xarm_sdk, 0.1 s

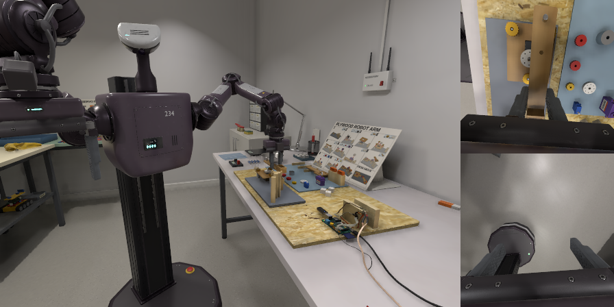R 425 -323 298, 0 0 -100, 0 -100 0, 110. L 255 483 111, 0 1 -100, 50 87 1, 29. Base. Camera 847 -339 410, -72 66 -23, 68 73 -3
right.set_servo_cartesian([425.0, -323.1, 298.2, -180.0, 0.1, 0.0])
right.set_gripper_position(850)
left.set_servo_cartesian([254.7, 483.4, 110.9, 179.4, 0.0, 150.3])
left.set_gripper_position(223)
base.move(0.0, 0.0, 0.0)

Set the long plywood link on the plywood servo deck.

right.set_servo_cartesian([425.1, -323.0, 298.1, -179.9, 0.1, 0.0])
left.set_servo_cartesian([258.6, 461.5, 104.2, 179.7, 0.1, 150.2])
left.set_gripper_position(7)
base.move(0.0, -0.1, 0.0)
